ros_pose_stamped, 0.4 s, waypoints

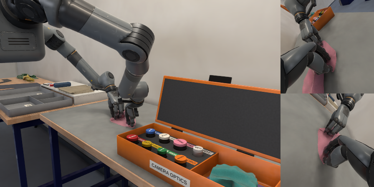R 532 -82 16, 6 1 -100, 42 91 3, 12, tips 18 35 122, 25 63 123, 6 63 123, -13 40 61. L 542 65 18, 0 -2 -100, 11 99 -2, 19, tips 16 -27 124, 25 -62 125, 6 -62 125, -13 -40 67. Camera -160 -885 397, 67 71 -21, 73 -68 0
right_pose: {position: {x: 0.5318, y: -0.0816, z: 0.0160}, orientation: {x: 0.213, y: 0.976, z: 0.010, w: 0.031}}
right_gripper: {position: 0.0116}
right_thumb: {thumb_x: 0.0176, thumb_y: 0.0350, thumb_z: 0.1220}
right_index: {index_x: 0.0250, index_y: 0.0634, index_z: 0.1235}
right_middle: {middle_x: 0.0056, middle_y: 0.0628, middle_z: 0.1231}
right_ring: {ring_x: -0.0132, ring_y: 0.0404, ring_z: 0.0607}
left_pose: {position: {x: 0.5418, y: 0.0652, z: 0.0176}, orientation: {x: 0.054, y: 0.998, z: -0.012, w: 0.002}}
left_gripper: {position: 0.0189}
left_thumb: {thumb_x: 0.0163, thumb_y: -0.0266, thumb_z: 0.1245}
left_index: {index_x: 0.0249, index_y: -0.0621, index_z: 0.1247}
left_middle: {middle_x: 0.0056, middle_y: -0.0618, middle_z: 0.1246}
left_ring: {ring_x: -0.0131, ring_y: -0.0403, ring_z: 0.0671}

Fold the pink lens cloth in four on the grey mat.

right_pose: {position: {x: 0.5355, y: -0.0758, z: 0.0149}, orientation: {x: 0.213, y: 0.976, z: 0.011, w: 0.031}}
right_gripper: {position: 0.0020}
right_thumb: {thumb_x: 0.0174, thumb_y: 0.0400, thumb_z: 0.1208}
right_index: {index_x: 0.0248, index_y: 0.0595, index_z: 0.1227}
right_middle: {middle_x: 0.0056, middle_y: 0.0587, middle_z: 0.1227}
right_ring: {ring_x: -0.0132, ring_y: 0.0409, ring_z: 0.0581}
left_pose: {position: {x: 0.5416, y: 0.0574, z: 0.0151}, orientation: {x: 0.053, y: 0.999, z: -0.014, w: 0.002}}
left_gripper: {position: 0.0025}
left_thumb: {thumb_x: 0.0164, thumb_y: -0.0362, thumb_z: 0.1237}
left_index: {index_x: 0.0241, index_y: -0.0542, index_z: 0.1247}
left_middle: {middle_x: 0.0056, middle_y: -0.0538, middle_z: 0.1245}
left_ring: {ring_x: -0.0131, ring_y: -0.0400, ring_z: 0.0670}
